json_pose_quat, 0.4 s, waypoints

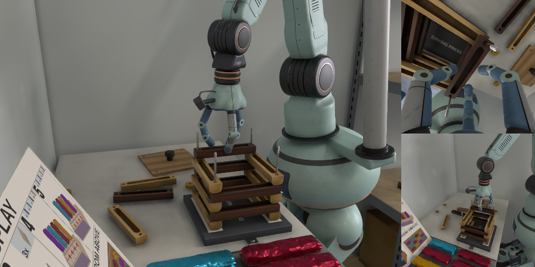R 261 121 159, 2 -4 -100, -1 -100 4, 44, tips 0 -32 146, 25 16 146, -25 15 146. Base. Camera 537 885 444, -26 -92 -31, -96 27 0
{"arm": {"position": [0.261, 0.121, 0.159], "rotation": [0.018, 1.000, -0.003, 0.011], "gripper": 0.044, "thumb": [0.000, -0.032, 0.146], "index": [0.025, 0.016, 0.146], "middle": [-0.025, 0.015, 0.146]}, "base": [0.000, 0.000, 0.000]}

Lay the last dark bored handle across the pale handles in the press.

{"arm": {"position": [0.307, 0.105, 0.221], "rotation": [0.016, 1.000, -0.019, 0.008], "gripper": 0.055, "thumb": [0.000, -0.036, 0.146], "index": [0.031, 0.018, 0.147], "middle": [-0.030, 0.017, 0.147]}}
